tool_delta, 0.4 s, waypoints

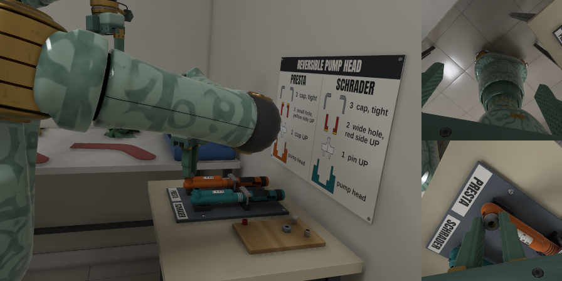R -38 260 734, 0 100 1, 46 0 89, 19. L -280 10 846, 0 100 0, 76 0 -66, 110. Base. Camera 330, 1 24 97, 100 -6 0

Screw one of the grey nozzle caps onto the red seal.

R499500501500500516515 L500500500 B500500500
